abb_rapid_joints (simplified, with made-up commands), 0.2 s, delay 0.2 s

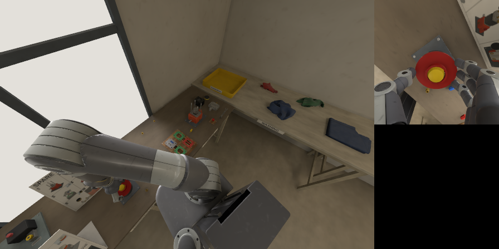R joints -52 50 -4 112 3 21 60, 377 361 894, 0 0 -100, 92 -40 0, 98, tips 0 -62 175, 30 50 178, 0 59 178, -30 50 178. Torso joints 925. Base. Camera 0 114 1786, 48 -35 -80, -59 -81 0
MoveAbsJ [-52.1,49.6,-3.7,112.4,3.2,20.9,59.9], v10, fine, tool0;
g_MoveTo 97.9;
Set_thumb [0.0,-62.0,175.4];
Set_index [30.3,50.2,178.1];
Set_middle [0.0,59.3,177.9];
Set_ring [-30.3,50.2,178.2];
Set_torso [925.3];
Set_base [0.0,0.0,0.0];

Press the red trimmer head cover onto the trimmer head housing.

MoveAbsJ [-52.1,50.0,-3.7,112.3,3.3,20.5,60.0], v10, fine, tool0;
g_MoveTo 82.2;
Set_thumb [0.0,-31.0,172.9];
Set_index [30.3,33.7,175.6];
Set_middle [0.0,43.8,177.8];
Set_ring [-30.3,34.2,175.7];
